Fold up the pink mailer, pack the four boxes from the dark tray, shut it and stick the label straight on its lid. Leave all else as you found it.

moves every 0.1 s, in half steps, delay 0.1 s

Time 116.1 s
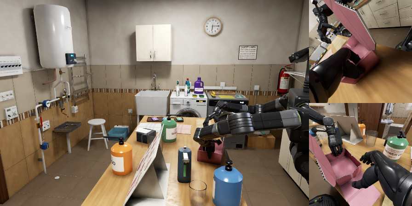C513 R610635612501578437403486480078t515500624i521593625m504593625r487594621l474591608e709612641 L589658548508599511440514421003t516464624i522444626m505447624r487452621l473450608e597576466

hold
L495498493500514500500
L491498492500526500500e501526521
L494498495500522500500
hold
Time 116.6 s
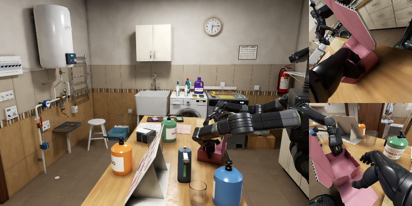C513 R610635612501578438403486480078t515500624i521593625m504593625r487594621l474591608e709612641 L588658548509599510434514427003t516464624i522444626m505447624r487452621l473450608e597578468

L501498498t496468484m500506497
hold
hold
R533506504491514498500 Lt497483494i499511496m500503499r501503499
R563512508481526498500 Lt501500500i500501500m500501500r500501500
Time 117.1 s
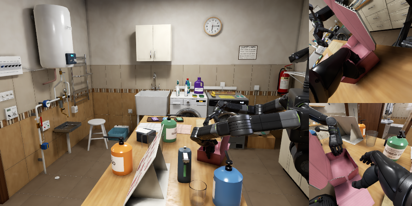C513 R610635613501578437403486480078t515500624i521593625m504593625r487594621l474591608e709612641 L588658548509599510431514429003t516464624i522444626m505447625r487452621l473450608e597580468

R577516514474532497500 Lt500501500i500499500m500499500r500499500l500499500
R571518517473532498500 L504496498t500501500i500498500m500498500r500499499l500498500
R569522520473532498500 L501488498500496500500t499501499i500498499m500497499r500497500l500497500e499502494
R567524519473532498500 L498474499497492500500t499502500i500497500m500497500r500497500l500496500e500496487
R567524516471532497500 L497454500493486499500t499507499i500490499m500491500r500488500l499487501e501490480
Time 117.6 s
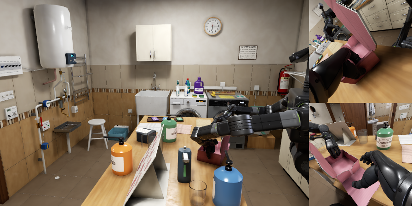C513 R625639616485565425401487508078t515500624i521593625m504593625r487594621l474591608e733614642 L588657548509599510431513429009t517467625i522442626m505445625r487450622l473449608e597580468

R567524513473530498500 L498440506490484500500t499511500i499488500m500487501r500484500l499482501e498478490
R566526511473530501500 L505440525484492497500t499508500i499491499m499488500r501487500l499486501
R563526508472530503500 L515452548483504496500t499504500r501490500l500491500
R563526505472530503500 L526478563484510494500l500496500
R563526502472530506500 L530506561488510495500
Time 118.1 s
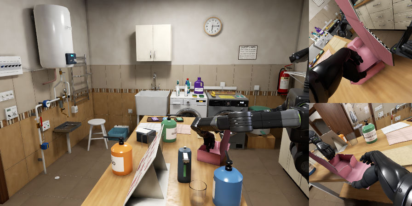C513 R639644619466548419406491534078t515500624i521593625m504593625r487594621l474591608e756612637 L588646551510599502437508423031t515477624i521430625m504432625r487434622l472431609e597575471

R561526498474530507500 L524534543493508496500
R555524496476528507500 L515554523e507530545
R538514495483518504500 L505576507500502500500e510540529
R519506495492508504500 L503588500e511550525
L500582497
